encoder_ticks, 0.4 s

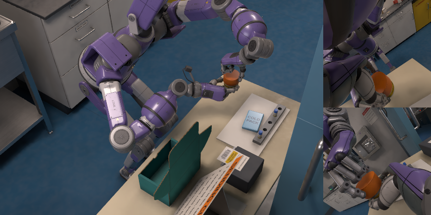R joints 90 41 -64 133 14 -50 135, 505 64 140, 17 95 -26, 99 -17 0, 33, tips 15 14 124, 14 79 125, 6 45 63, -10 42 56. L joints 154 10 -117 58 150 -116 -134, 505 68 181, -1 0 -100, 100 0 -1, 38, tips 15 -10 124, 14 -81 125, 6 -45 63, -10 -43 56. Torso joints 268. Base. Camera 1037 -1003 1275, -44 52 -73, 80 60 -6
3077,2517,1315,3559,2210,1483,3584,33,15,14,124,14,79,125,6,45,63,-10,42,56,3798,2166,718,2708,3759,734,525,38,15,-10,124,14,-81,125,6,-45,63,-10,-43,56,268,0,0,2048

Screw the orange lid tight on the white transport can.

3079,2517,1316,3558,2212,1483,3583,18,17,48,115,19,46,116,6,45,63,-10,43,56,3869,2097,561,2708,3814,737,320,23,17,-45,116,18,-48,117,6,-45,63,-10,-43,56,268,0,0,2048
